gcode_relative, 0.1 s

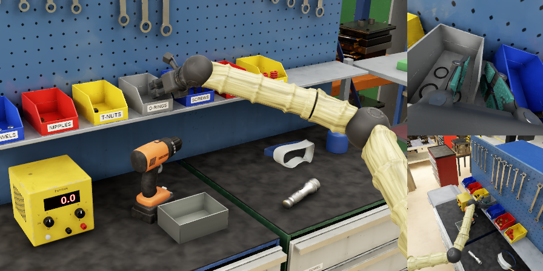R 840 -837 314, 62 -62 -48, -71 -71 0, 34. Camera 383 798 877, 18 -90 -39, -98 -20 2

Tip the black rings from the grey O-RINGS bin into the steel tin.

G91 G1 X-0.4 Y-0.2 Z-0.3 A0.2 B0.1 C0.0 S0.5
